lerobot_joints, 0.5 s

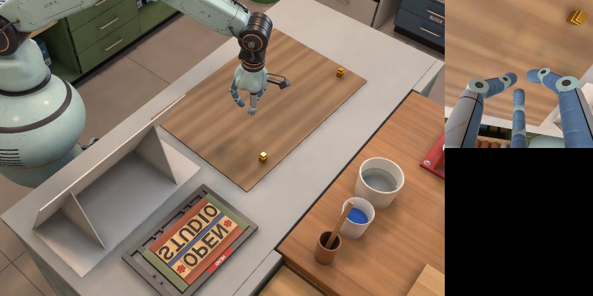R joints 90 55 61 8 65 129, -17 -654 103, 0 1 -100, -74 68 0, 20, tips 0 -12 147, 19 11 146, -18 11 146. Torso joints 279. Base. Camera -960 -735 1116, 61 10 -79, 17 -99 1
{"j1.pos": 90.2, "j2.pos": 54.5, "j3.pos": 61.3, "j4.pos": 8.5, "j5.pos": 64.7, "j6.pos": 128.7, "grip.pos": 14, "thumb_x.pos": 0.0, "thumb_y.pos": -11.7, "thumb_z.pos": 146.7, "index_x.pos": 18.6, "index_y.pos": 10.6, "index_z.pos": 146.4, "middle_x.pos": -18.0, "middle_y.pos": 10.7, "middle_z.pos": 146.4, "t1.pos": 279.5, "forward.pos": 0.0, "left.pos": 0.0, "turn_left.pos": 0.0}

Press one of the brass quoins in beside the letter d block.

{"j1.pos": 90.4, "j2.pos": 54.4, "j3.pos": 61.5, "j4.pos": 8.6, "j5.pos": 64.6, "j6.pos": 128.4, "grip.pos": 15, "thumb_x.pos": 0.0, "thumb_y.pos": -11.7, "thumb_z.pos": 146.8, "index_x.pos": 18.6, "index_y.pos": 10.8, "index_z.pos": 146.3, "middle_x.pos": -18.1, "middle_y.pos": 10.8, "middle_z.pos": 146.4, "t1.pos": 279.4, "forward.pos": 55.3, "left.pos": -11.9, "turn_left.pos": 13.5}
